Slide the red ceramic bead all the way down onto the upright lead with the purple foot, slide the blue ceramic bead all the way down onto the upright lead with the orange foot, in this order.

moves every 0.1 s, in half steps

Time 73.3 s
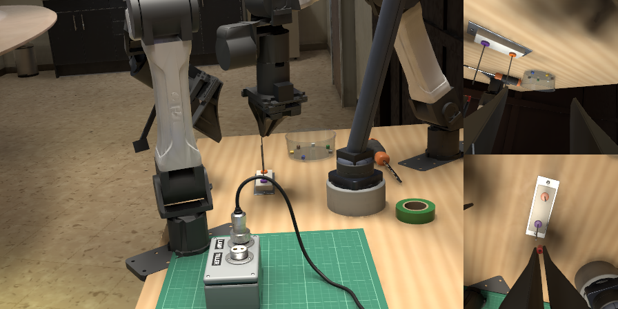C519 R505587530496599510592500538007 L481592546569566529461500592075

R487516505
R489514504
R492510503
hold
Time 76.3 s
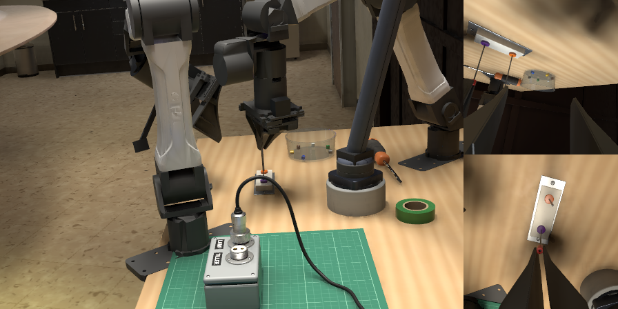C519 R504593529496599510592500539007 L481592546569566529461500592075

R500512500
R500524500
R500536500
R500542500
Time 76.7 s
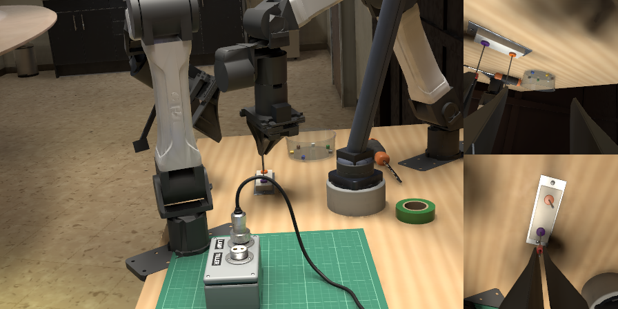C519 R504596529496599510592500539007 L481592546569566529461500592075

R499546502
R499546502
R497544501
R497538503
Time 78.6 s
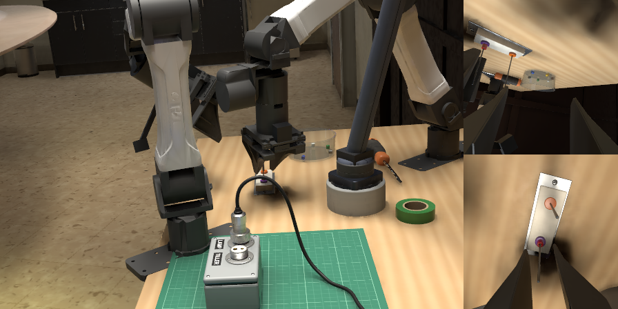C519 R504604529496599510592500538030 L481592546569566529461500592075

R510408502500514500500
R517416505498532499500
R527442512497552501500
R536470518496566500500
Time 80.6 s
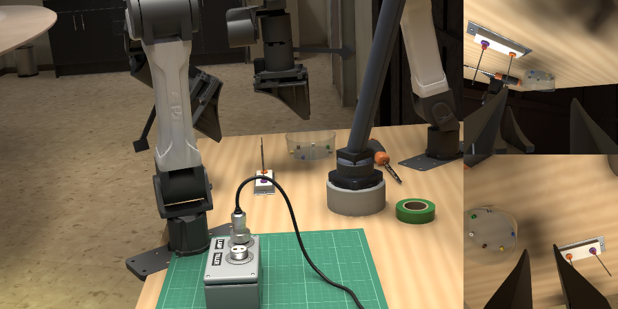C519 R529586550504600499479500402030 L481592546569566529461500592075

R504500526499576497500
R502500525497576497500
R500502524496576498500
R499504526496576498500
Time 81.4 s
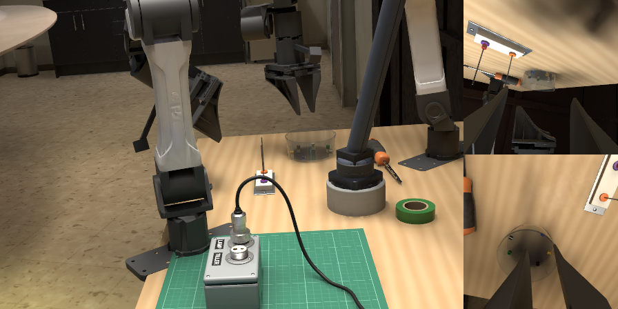C519 R529588561504600492406501465030 L481592546569566529461500592075

R500512529491578500500
R503516528491578500500
R509522530490578502500
R513526530490574502500
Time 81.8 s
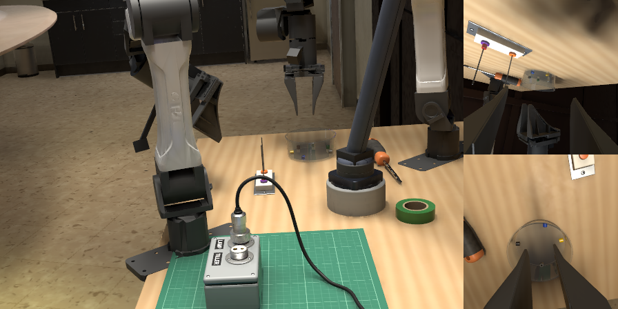C519 R530591566498599486401500514030 L481592546569566529461500592075

R515528526489562504500
R513524521492546503500
R508514512494526504500
R504506506497512501500
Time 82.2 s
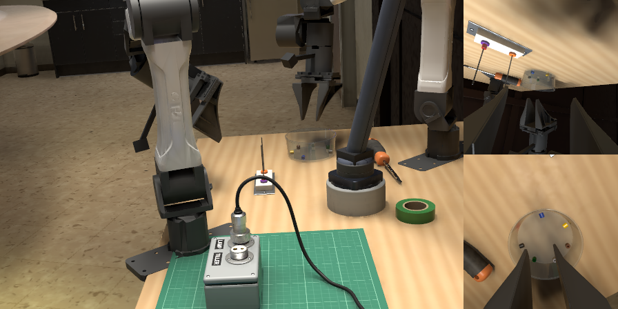C519 R533595571492598483410500545030 L481592546569566529461500592075

R499500502499504502500
hold
hold
hold
R492514492503496499487
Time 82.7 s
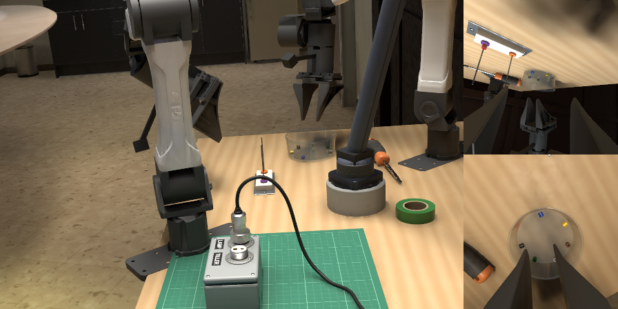C519 R533596571491598483411500546030 L481592546569566529461500592075

R484528486508488497500
R478548479511484494500
R478558475513484495500
R482564477508488497500
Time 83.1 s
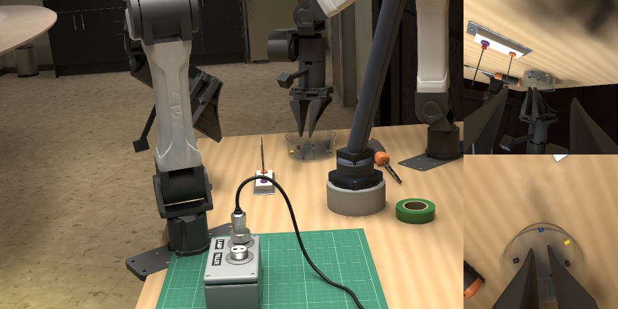C519 R529604566495599488407500536017 L481592546569566529461500592075

R488562484505494498500
R494552493
R497540497
R498528499
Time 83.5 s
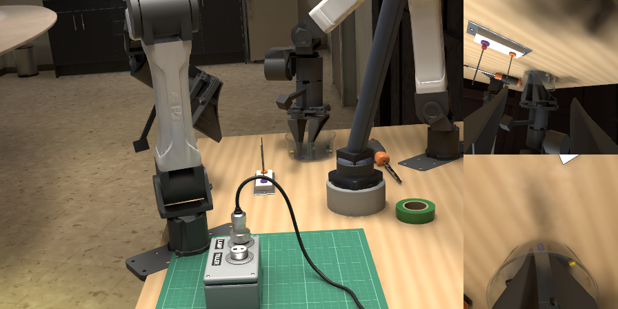C519 R528613565496599489406500535017 L481592546569566529461500592075

R497518501
R499510502
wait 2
R499500502
R499494502
R498492499
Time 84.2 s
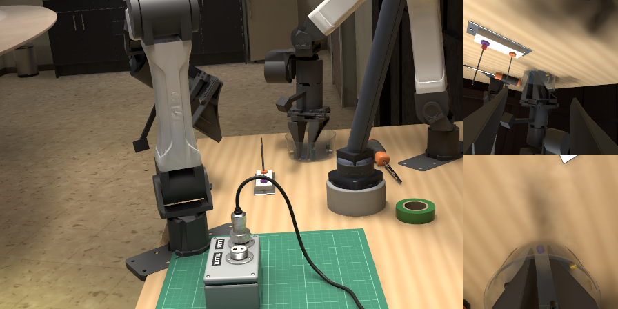C519 R528614564496599489406500535017 L481592546569566529461500592075

hold
R498502499
R499506502
hold
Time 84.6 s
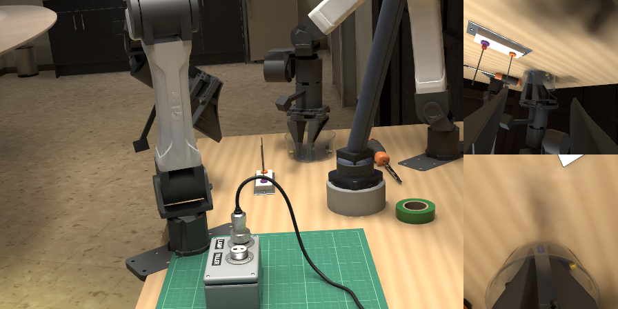C519 R527613564496599489406500535017 L481592546569566529461500592075

hold
hold
R501502503500500500497
hold
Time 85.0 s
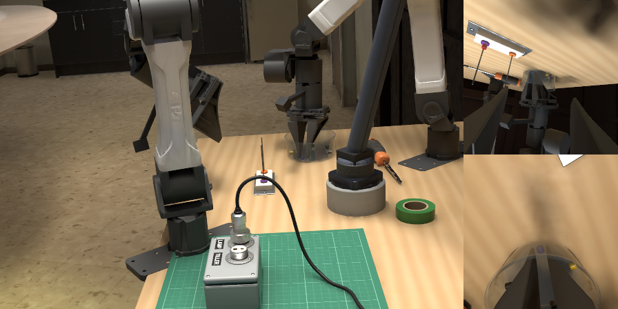C519 R528614564496599489406500535014 L481592546569566529461500592075

R500502500500500500497
hold
R500502500500500500497
hold
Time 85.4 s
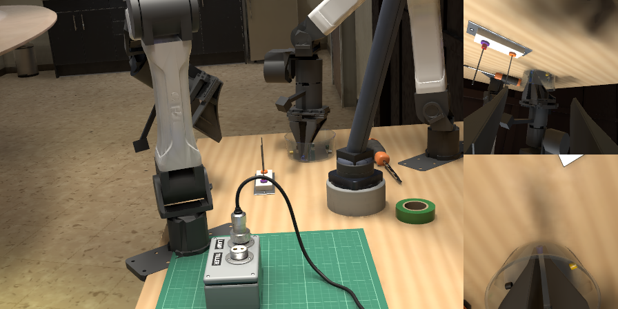C519 R528614564496599489406500535008 L481592546569566529461500592075

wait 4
R504494506508500497500
R509484515518498493500
R515472524535486489500
R521468531548474486500
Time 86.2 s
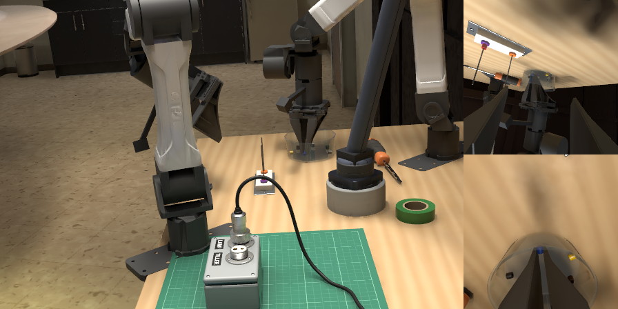C519 R529611566499600500405499532008 L481592546569566529461500592075

R521472531557466486500
R517480530558462487500
R511488525559460491500
R505494522559458496500
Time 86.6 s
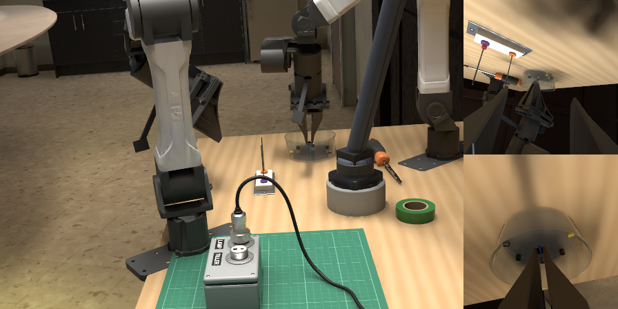C519 R532607572503594533401499512008 L481592546569566529461500592075

R501500522557460499500
R497502523556460503500
R496502518549466504500
R497500512537474505500
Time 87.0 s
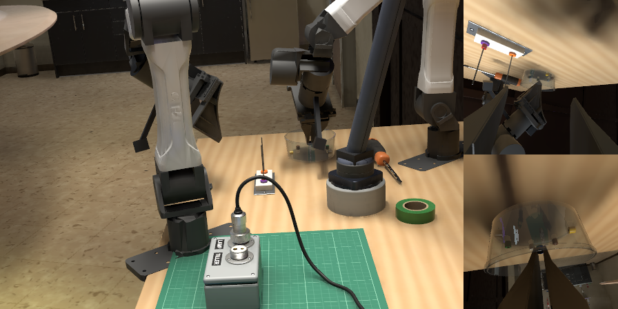C519 R532608576488574566401499483008 L481592546569566529461500592075

R499500506523484503500
hold
hold
hold
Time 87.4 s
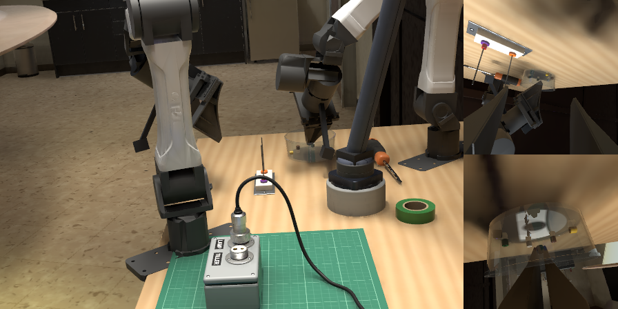C519 R532608576482568571403500476008 L481592546569566529461500592075

R498506505
R499512508504500502500
R498518510506500501500
R499518508
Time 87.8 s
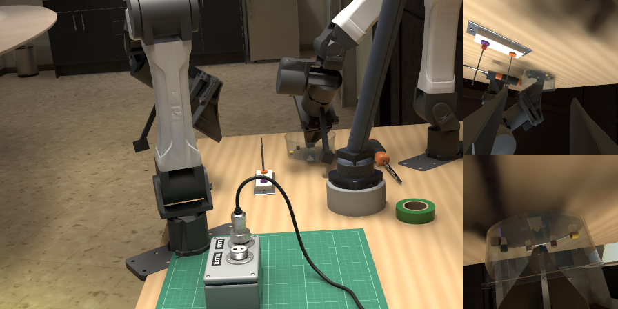C519 R531610577482567572403500476008 L481592546569566529461500592075

R498512505
hold
hold
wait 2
R500500504502500501507
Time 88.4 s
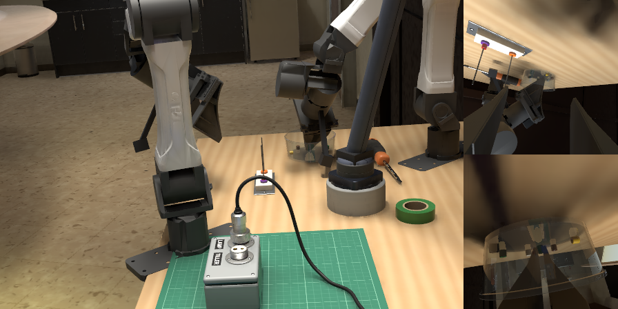C519 R531611577482566573403500476008 L481592546569566529461500592075

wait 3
R499498502
hold
R500500500
R501502498
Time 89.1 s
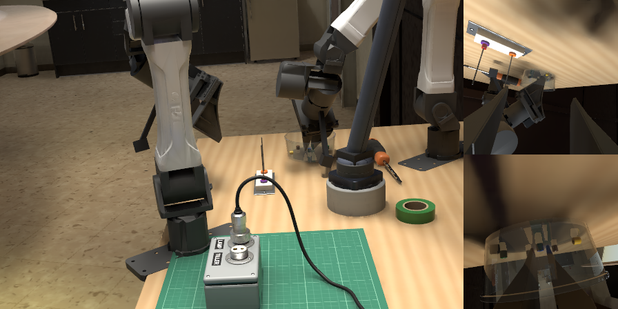C519 R531612577482566573403500476015 L481592546569566529461500592075

R501504498
hold
hold
hold
R498500499500500500497
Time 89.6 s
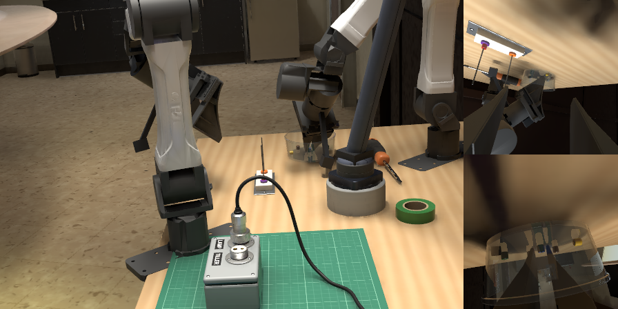C519 R531612577482566573403500476015 L481592546569566529461500592075

hold
R500500500500500500497
hold
R500500500500500500497
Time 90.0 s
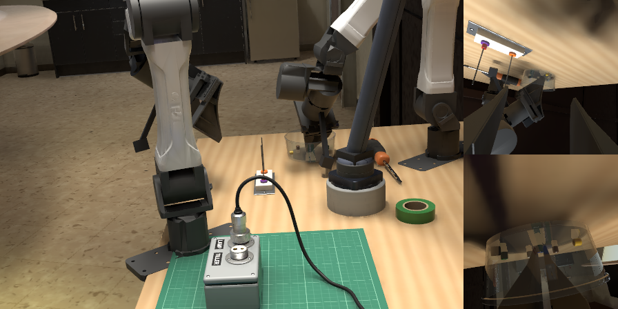C519 R531612577482566573403500476008 L481592546569566529461500592075

hold
hold
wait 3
R501478498 L493498506500480500500
R501450498 L486498511500460500500
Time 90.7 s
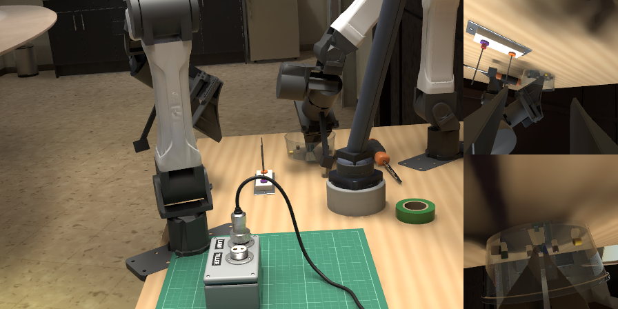C519 R531612577482566573403500476007 L481592546569566530460500592075

R499420493500494500500 L482500516500446500500
R492406483500484500500 L483500519500446500500
R474406464500462500500 L487500514500462500500
R455416443501440498500
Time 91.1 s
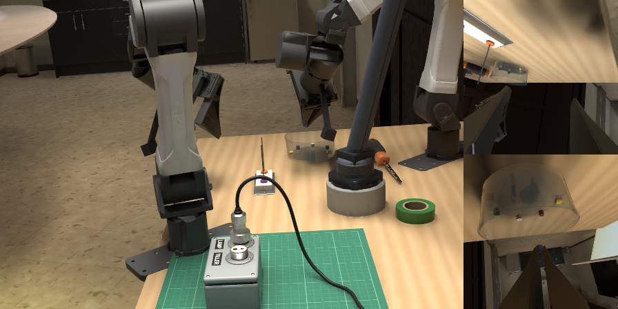C519 R529595574473566570406499465007 L478592549555566551432500573075

R442430428501426498500
R434444422500422500500 L498500499500498500500
R426464421500420500500
R420482423501422503500
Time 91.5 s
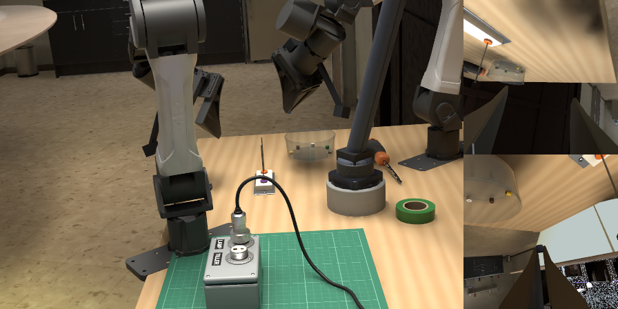C519 R518585560444567550433500425007 L478592549554566552430500572075

R426498425501436503500
R440504429501454503500
R457506444500472500500
R472504459500484500500
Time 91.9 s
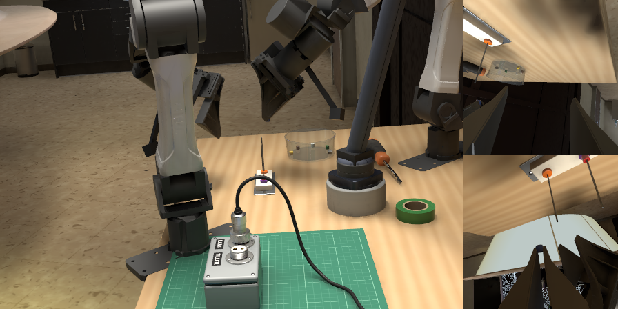C519 R507585549431566531459500409007 L478592549554566552430500572075

R485502476
hold
hold
hold
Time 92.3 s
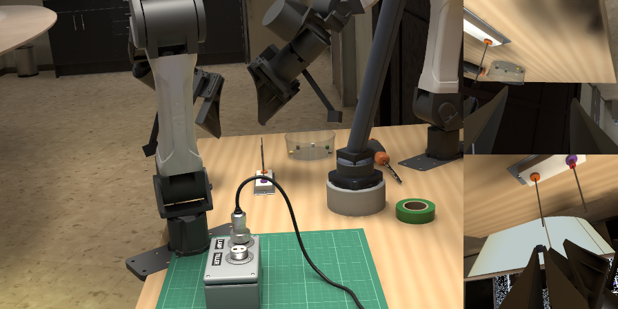C519 R505585545430566528464501407007 L478592549554566552430500572075

R494506495
R489514491
R487518490
R490516493
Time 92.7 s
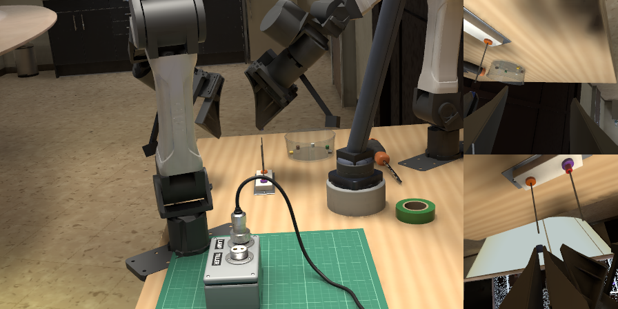C519 R504588543430566527464500407007 L478592549554566552430500572075

R493510497
hold
hold
hold
R500504500
